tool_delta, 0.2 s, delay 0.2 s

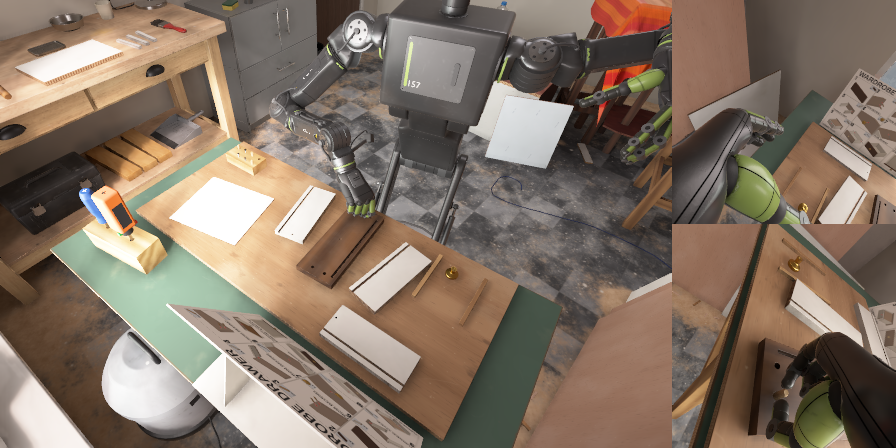R 76 741 707, -2 100 -4, 60 -2 -80, 6, tips 17 30 106, 19 57 107, 7 45 64, -10 43 57, -22 42 51. L 456 338 530, -73 68 -4, -23 -19 95, 96, tips 15 12 123, 21 -106 124, 4 -106 125, -13 -107 122, -28 -104 102. Base. Camera 1594, 1 74 67, 100 -1 0

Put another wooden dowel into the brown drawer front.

R498501473500500501504t500499500i499507501m500498510r500497507l501498507 L500501500 B500500500
